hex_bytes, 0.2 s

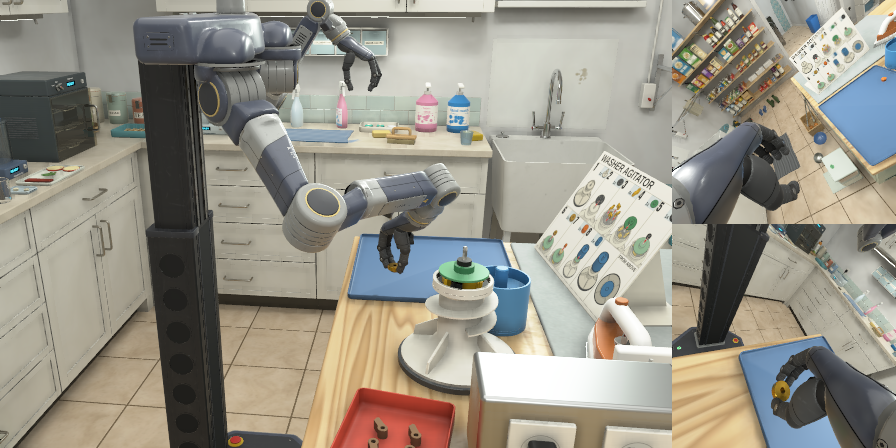R 130 551 1265, 1 100 0, -52 1 85, 23, tips 15 30 124, 23 67 125, 6 68 125, -9 40 60, -21 40 54. L 69 229 1784, 0 100 0, -99 0 11, 40, tips 15 -19 124, 21 -74 125, 4 -75 125, -12 -75 122, -27 -77 109. Base. Camera 635, 0 34 94, 100 0 0

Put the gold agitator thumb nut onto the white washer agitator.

8715CC6557FC816848EA78008008008008008008008008008017FF7E07FC80C7E980080080080080080094E800800800800800800800800800800800800800800800800800800
